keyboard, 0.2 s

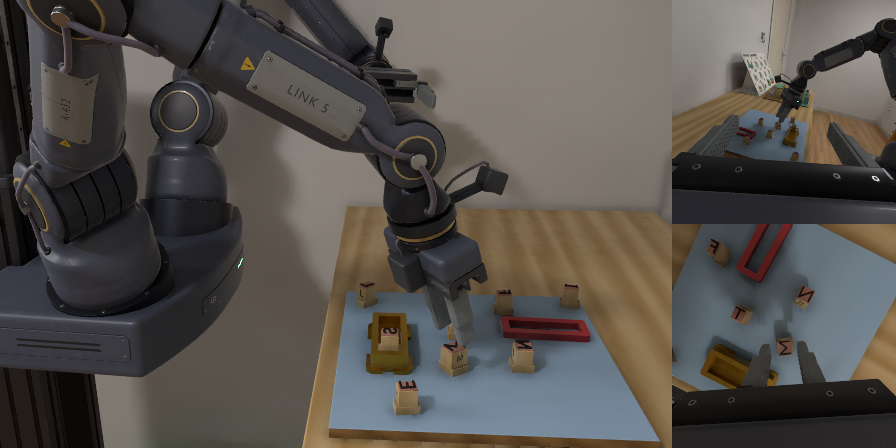R 128 365 694, 29 94 16, 47 0 -88, 32. L 85 178 1068, 14 7 -99, -99 -8 -15, 110. Base. Camera 1236, 0 34 94, 100 0 0

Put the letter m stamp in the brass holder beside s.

R> f1
